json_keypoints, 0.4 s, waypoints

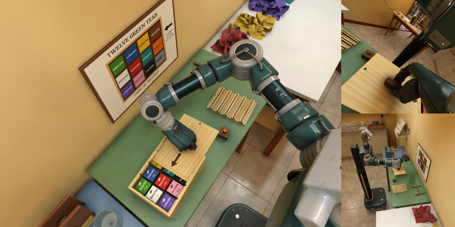R 434 -97 98, -2 -4 -100, -100 -2 2, 13, tips 15 32 124, 23 59 126, 6 60 125, -10 43 56, -22 41 51. Base. Camera 220 189 887, 36 -39 -85, -82 -57 -9
{"arm": {"points": [437.0, -93.0, 218.0, 450.8, -97.1, 97.8, 418.2, -97.6, 98.5], "thumb": [15.3, 31.9, 123.8], "index": [23.4, 59.4, 125.7], "middle": [6.5, 59.6, 125.2], "ring": [-10.2, 43.2, 55.7], "little": [-22.1, 41.4, 50.8]}, "base": [0.0, 0.0, 0.000]}

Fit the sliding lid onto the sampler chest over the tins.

{"arm": {"points": [435.2, -25.3, 217.7, 443.1, -29.5, 97.6, 423.1, -29.8, 98.0], "thumb": [17.6, 52.8, 116.0], "index": [21.6, 47.5, 121.1], "middle": [5.4, 49.6, 120.1], "ring": [-10.5, 42.6, 56.0], "little": [-21.6, 41.5, 51.1]}, "base": [-0.1, -0.2, 0.000]}
